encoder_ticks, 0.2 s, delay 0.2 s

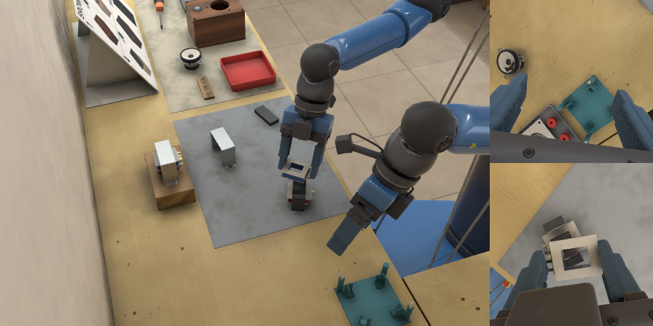R joints -11 1 94 11 -74 -29, 509 -87 80, 32 26 -91, 63 -78 0, 59. L joints -8 8 104 0 -87 121, 563 152 181, 42 -6 -91, -84 -41 -36, 94. Torso joints 792. Camera 943 532 908, -30 -61 -73, -88 47 -2
1920,2063,3116,2177,1208,1721,59,1963,2134,3236,2048,1059,3425,94,792

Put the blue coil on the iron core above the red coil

1924,2100,3067,2242,1174,1528,51,1962,2133,3237,2048,1058,3425,94,792
